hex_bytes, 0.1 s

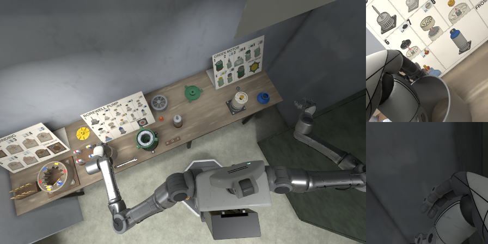R 728 1145 467, -17 64 75, 98 0 22, 34, tips 14 26 134, 26 76 136, 7 76 136, -11 43 71. L -541 1331 169, 0 100 0, 31 0 -95, 96, tips 9 5 134, 25 -108 136, 6 -105 135, -11 -104 131. Base. Camera 1436, -1 96 28, 100 1 0

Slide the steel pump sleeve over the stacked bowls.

800800800800800800AB98008008008008008008008008008008008008027FE7F4800800800392800800800800800800800800800800800800800800800
